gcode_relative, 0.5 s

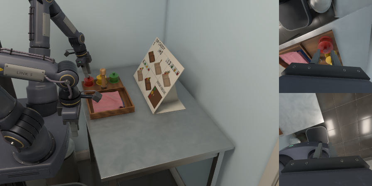R 235 -228 272, 0 0 -100, -8 -100 0, 22. L 271 467 99, 19 -6 -98, 32 95 0, 34. Base. Camera 325 -945 900, 15 81 -56, 99 -17 2

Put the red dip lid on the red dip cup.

T1 G91 G1 X-0.1 Y-0.3 Z0.0
T2 G91 G1 X-14.0 Y32.1 Z94.1 A-1.1 B-2.9 C1.0 S70.3
